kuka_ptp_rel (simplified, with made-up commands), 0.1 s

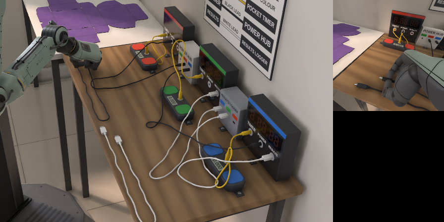R joints -90 -20 126 -10 -63 53, 75 404 797, -33 30 -90, 68 73 -1, 0, tips 22 42 128, 25 66 130, 8 54 76, -14 51 68. Torso joints 620. Base. Camera 1005 -902 1702, -34 75 -57, 90 43 4

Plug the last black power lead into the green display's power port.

PTP_REL {A1 0.64, A2 0.54, A3 1.38, A4 -0.76, A5 -2.34, A6 0.35}
SET_thumb({thumb_x 0.0, thumb_y 1.1, thumb_z 0.0})
SET_index({index_x -0.2, index_y -1.2, index_z -0.1})
